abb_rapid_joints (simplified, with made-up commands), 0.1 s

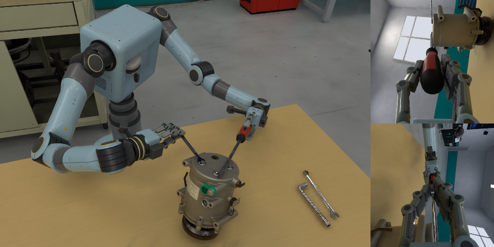R joints 41 64 91 132 -82 33, 524 -361 213, 28 92 -26, 8 25 97, 5. L joints 72 -20 31 96 -71 -3, 681 -192 155, 4 -96 27, 1 -27 -96, 30. Torso joints 201. Camera 851 -938 824, -35 67 -65, 88 47 1
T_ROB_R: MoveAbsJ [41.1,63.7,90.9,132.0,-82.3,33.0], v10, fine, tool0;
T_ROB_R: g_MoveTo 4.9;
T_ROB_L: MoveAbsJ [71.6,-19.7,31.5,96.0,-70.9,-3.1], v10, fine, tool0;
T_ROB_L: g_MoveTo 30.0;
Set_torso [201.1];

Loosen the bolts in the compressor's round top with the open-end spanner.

T_ROB_R: MoveAbsJ [40.1,64.5,91.9,132.2,-80.3,32.3], v40, fine, tool0;
T_ROB_R: g_MoveTo 0.0;
T_ROB_L: MoveAbsJ [71.8,-19.7,31.3,95.9,-71.0,-3.1], v10, fine, tool0;
T_ROB_L: g_MoveTo 1.0;
